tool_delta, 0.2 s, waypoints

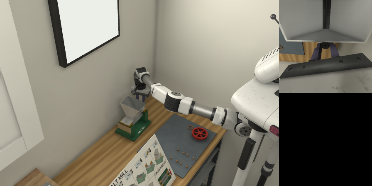R 18 1269 1519, 0 100 0, -95 0 31, 27. Base. Camera 1432, 1 62 79, 100 -1 0

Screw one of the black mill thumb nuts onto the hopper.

R500500500500500500473 B500500500
